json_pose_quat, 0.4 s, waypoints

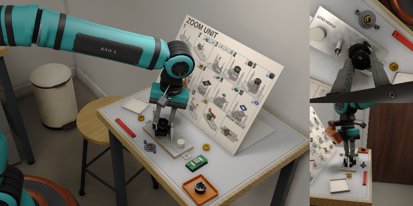R 517 -311 65, -10 12 -99, -64 75 16, 31. Camera -96 -921 814, 54 57 -62, 72 -69 -1
{"arm": {"position": [0.517, -0.311, 0.065], "rotation": [0.028, 0.344, -0.935, -0.075], "gripper": 0.031}}

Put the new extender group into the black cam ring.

{"arm": {"position": [0.519, -0.314, 0.060], "rotation": [0.036, 0.344, -0.933, -0.098], "gripper": 0.021}}
